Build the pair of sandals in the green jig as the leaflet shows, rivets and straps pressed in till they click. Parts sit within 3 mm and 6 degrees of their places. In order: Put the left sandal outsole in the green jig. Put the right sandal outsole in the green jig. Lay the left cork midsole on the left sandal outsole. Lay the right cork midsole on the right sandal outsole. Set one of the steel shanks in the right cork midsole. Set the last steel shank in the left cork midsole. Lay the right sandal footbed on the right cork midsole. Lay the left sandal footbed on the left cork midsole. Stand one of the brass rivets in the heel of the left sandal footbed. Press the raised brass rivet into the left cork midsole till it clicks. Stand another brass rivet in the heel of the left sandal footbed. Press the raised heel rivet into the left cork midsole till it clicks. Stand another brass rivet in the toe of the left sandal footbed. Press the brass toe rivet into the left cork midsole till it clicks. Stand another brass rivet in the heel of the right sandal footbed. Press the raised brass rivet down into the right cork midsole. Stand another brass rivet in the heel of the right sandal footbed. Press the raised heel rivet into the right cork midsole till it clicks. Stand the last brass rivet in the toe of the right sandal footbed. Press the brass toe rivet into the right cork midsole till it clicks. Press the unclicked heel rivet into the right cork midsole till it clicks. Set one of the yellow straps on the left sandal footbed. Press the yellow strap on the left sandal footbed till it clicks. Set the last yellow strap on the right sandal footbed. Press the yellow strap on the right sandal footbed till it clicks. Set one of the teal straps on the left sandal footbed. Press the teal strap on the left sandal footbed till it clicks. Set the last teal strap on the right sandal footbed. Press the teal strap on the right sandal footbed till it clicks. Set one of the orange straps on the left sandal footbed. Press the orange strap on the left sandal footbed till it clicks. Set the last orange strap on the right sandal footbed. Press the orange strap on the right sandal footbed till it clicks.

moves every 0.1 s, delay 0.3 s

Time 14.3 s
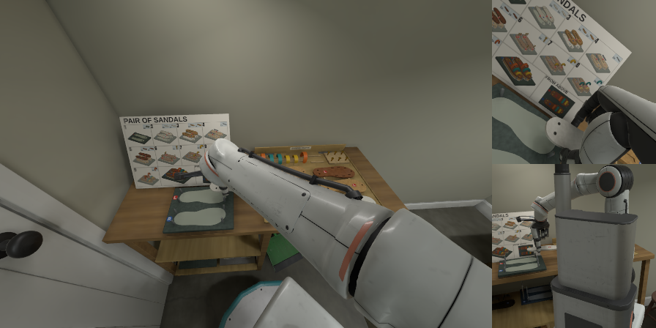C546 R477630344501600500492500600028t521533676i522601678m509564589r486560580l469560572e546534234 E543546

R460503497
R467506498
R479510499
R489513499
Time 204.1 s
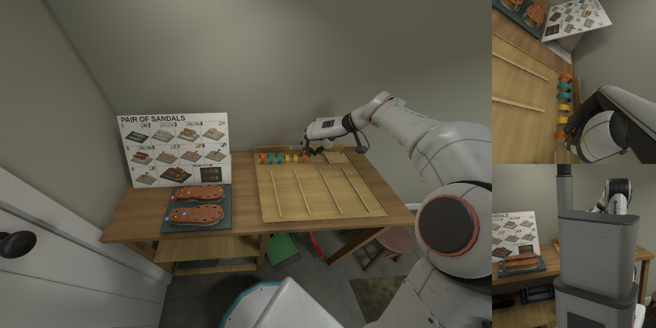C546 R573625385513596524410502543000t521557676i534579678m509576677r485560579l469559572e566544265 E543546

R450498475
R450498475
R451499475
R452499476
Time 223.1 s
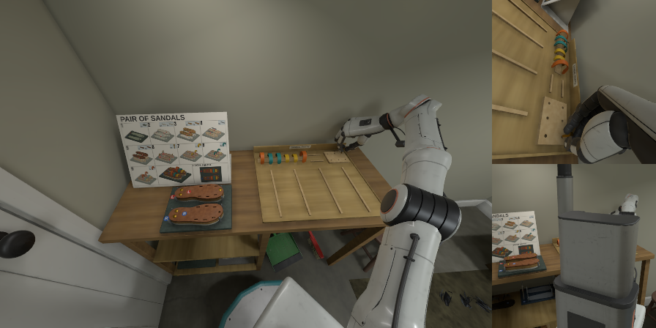C546 R624635406512596524409501542000t521556676i534579678m509575678r486558583l469558575e594585294 E543546

R482481488
R479492486
R478498486
R477498485l500500501
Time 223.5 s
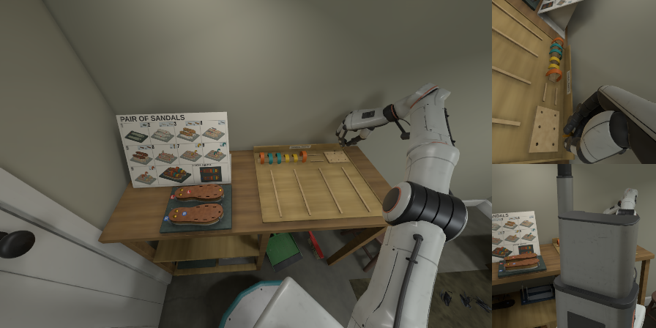C546 R620625404512596524409501542000t521556676i534578678m509575677r486560582l469558574e593581293 E543546

R470498480t501505498i499495498
R461499475t502506498r500501499l500500499
R455498472r500501498l500501498
R454499472r500501497
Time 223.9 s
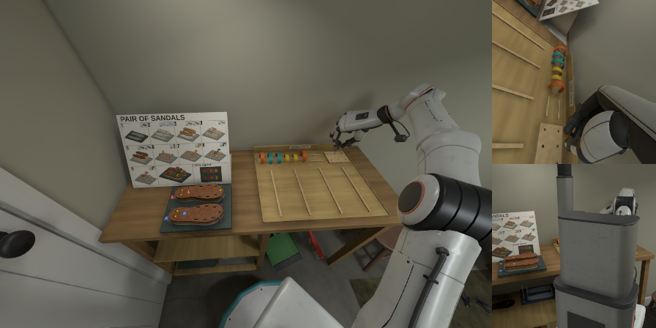C546 R610625398513596524410501543000t521556676i534578678m509575677r486560582l469558575e585564284 E543546

R453499471
R453499471
R454499472
R454499471
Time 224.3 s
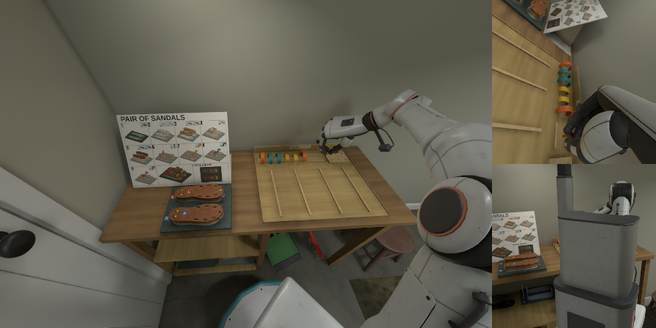C546 R588625385513596524410502543000t521556676i534578678m509575677r486561580l468559573e570545266 E543546

R453499471
R454498471
R453498472
R454499472
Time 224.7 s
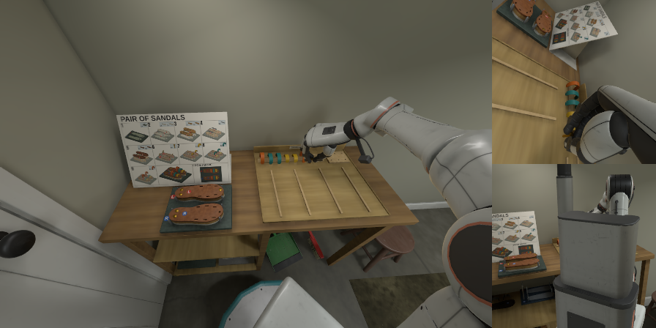C546 R570625374513596524410502543000t521556676i534578678m509575677r486561580l468559573e563539255 E543546

R454499471
R454498471
R455498472
R453499472
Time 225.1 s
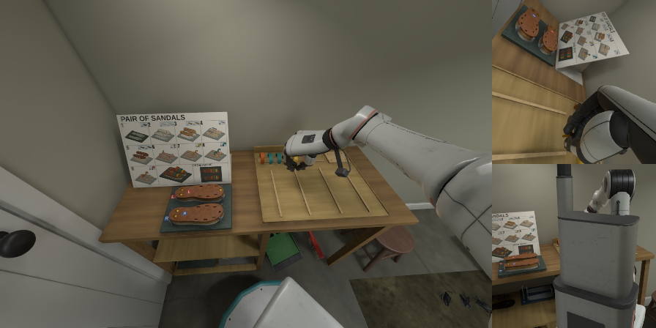C546 R549625362513596524410502543000t521556676i534578678m509575677r486561580l468559573e555535241 E543546

R454499472
R454499472
R454499472
R454499472i498495498m500501500l501500499
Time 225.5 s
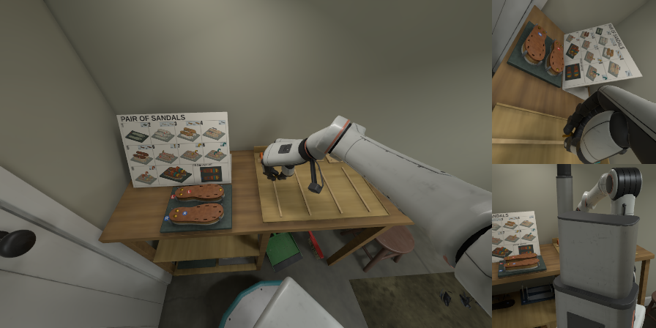C546 R529625350514596524410502543000t521556676i534578678m509575677r486561580l468559573e552534227 E543546

R455499472500500502500
R455499472
R456499473
R457499474
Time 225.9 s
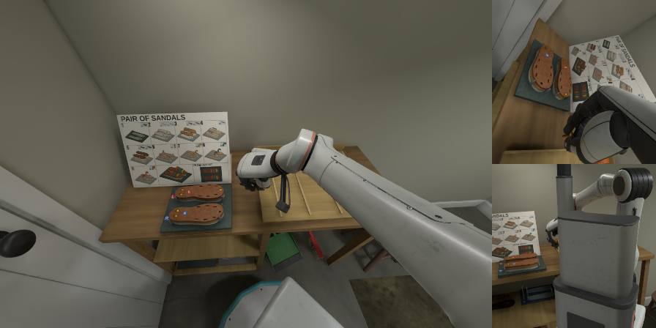C546 R509625338514596524410502543000t521556676i534578678m509575677r486561580l469559572e554534216 E543546

R462499477
R468501480
R477504485
R485507491
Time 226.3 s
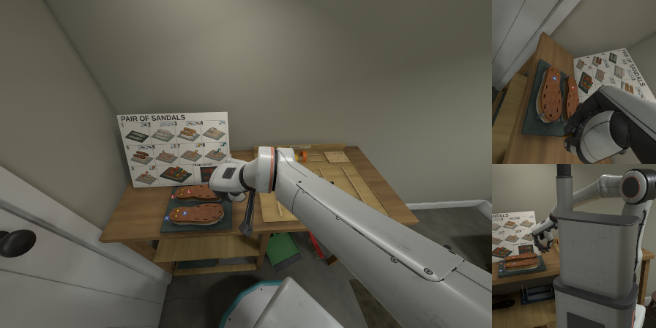C546 R488625325514596524410502543000t521556676i533578678m509576677r486561579l469559572e560535212 E543546

R493506495t501505499i499495499
Rt501504499i500496499r500500501l501500501
Rr500500502l501499502
hold
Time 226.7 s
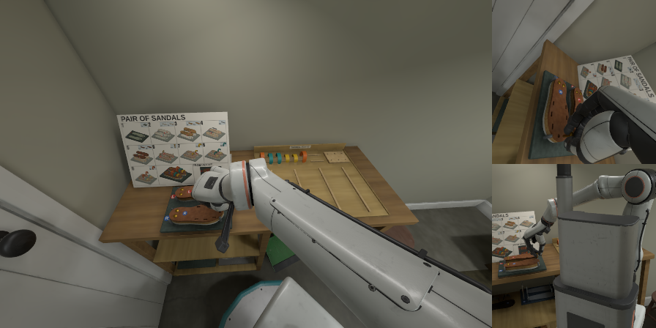C546 R481627320513596524410502543000t521556676i533578678m509576677r486561579l469559572e561535213 E543546

Rr500499502l501499502
R500501499
R500503499501500498500
R500504499
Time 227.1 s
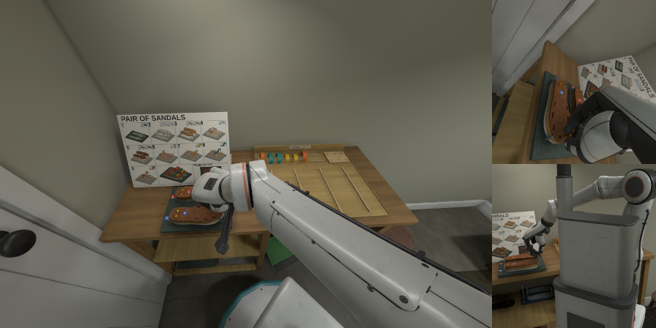C546 R480627320513596524410501543000t521556676i534578678m509576677r486560581l469558574e561535214 E543546

R500504499501499498500
R500503500
R500503501500500499500
R501503501
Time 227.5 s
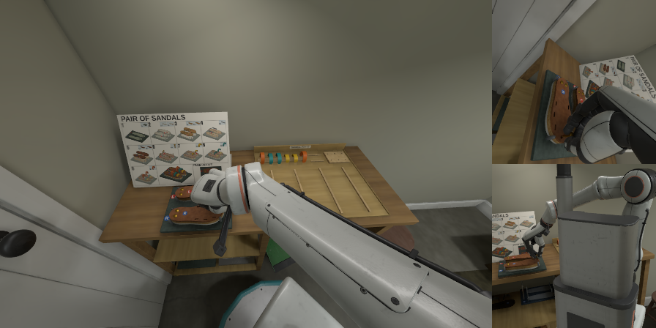C546 R480629320515596525410503543000t521556676i534578678m509576677r486560582l469558575e561535214 E543546

R501502500
R501502500
R501502499
R501503499
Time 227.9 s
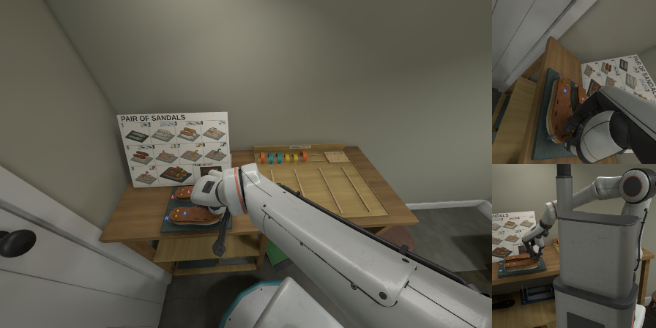C546 R480630320516595525410504542000t521556676i534578678m509576677r486560582l469558575e560535215 E543546

R500502500
R500501500
hold
hold
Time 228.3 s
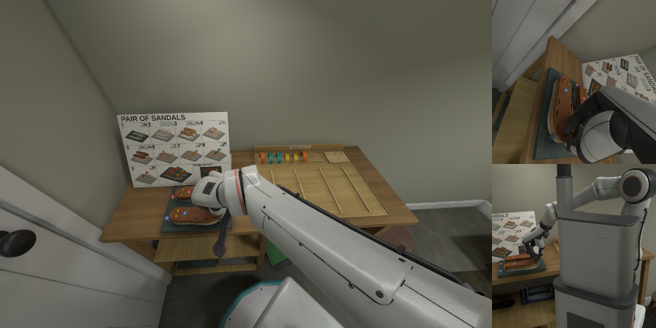C546 R480632320516595525410504542000t521556676i534578678m509576677r486560582l469558575e560535216 E543546

Rt501502499i499498499
Rt500501500i500499500
Rt500499500i500501500m500501500
Rt500499500i500502500m500502500
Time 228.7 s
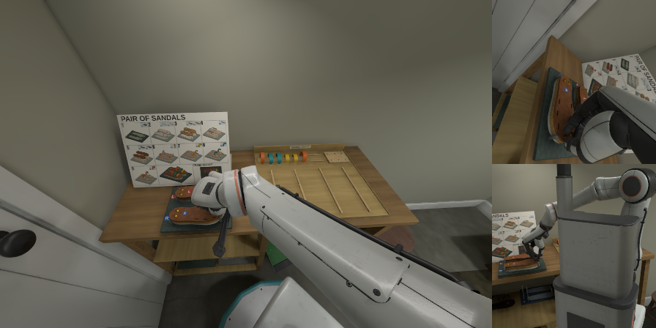C546 R480632321516595525410504542000t521556676i534578678m509576677r486560582l469558575e560535216 E543546

Rt500498500i500502500m500503500
Rt500497500i500503500m500504500
Rt500496500i500504500m500504500
Ri500503500m500504500r500499502l500499502
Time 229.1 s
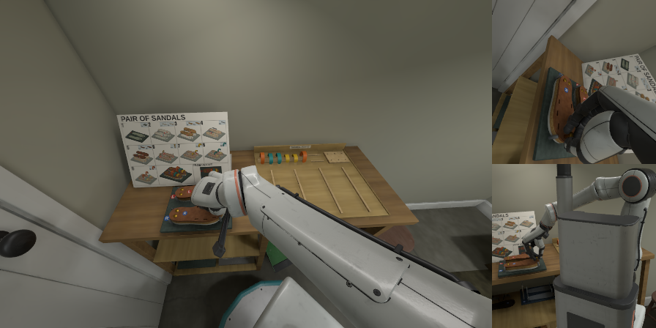C546 R480632320516595525409504542003t520554676i534580678m509577677r486560582l469558575e560535216 E543546

Rt501498500m500503501r500497504l500498505
Rr500496505l500498505
R501497500r500498504l501499505
R501492499r500500503
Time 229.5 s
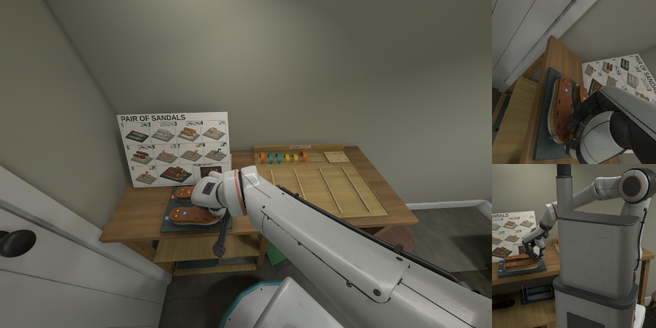C546 R480632321516595525410504542011t520550676i534584678m509582677r486558584l469557577e560535216 E543546

R501486499t500499500i499500500r500500503l501500502
R501484499m500501500r500500503l500500503
R501486500r500500503
R501492500
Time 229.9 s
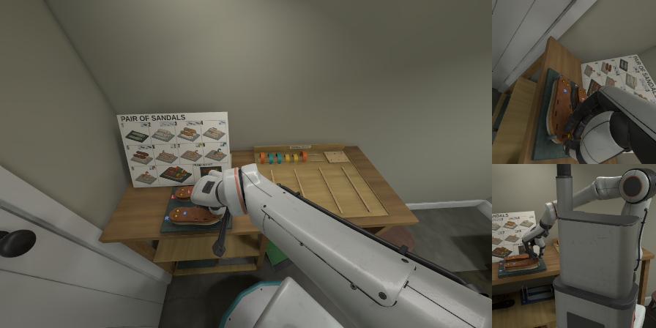C546 R480629320516595525410504542012t521550676i534584678m509583678r486556589l470556582e561535215 E543546

Rr500501502l501500501
hold
hold
R500499501497500505500
